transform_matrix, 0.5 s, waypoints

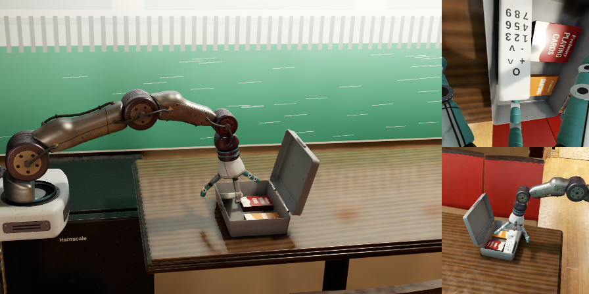R 602 52 1085, 18 2 -98, 89 -42 16, 119, tips 0 -93 106, 81 47 108, -10 6 123. Camera 253 -1485 1830, 18 92 -35, 98 -18 3
matrix: 0.410 0.893 0.185 0.602 0.907 -0.420 0.016 0.052 0.092 0.161 -0.983 1.085; gripper: 0.119; thumb: 0.000 -0.093 0.106; index: 0.081 0.047 0.108; middle: -0.010 0.006 0.123

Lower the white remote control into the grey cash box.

matrix: 0.410 0.893 0.184 0.602 0.908 -0.420 0.015 0.050 0.091 0.161 -0.983 1.078; gripper: 0.118; thumb: 0.000 -0.094 0.106; index: 0.080 0.047 0.107; middle: -0.010 0.005 0.123
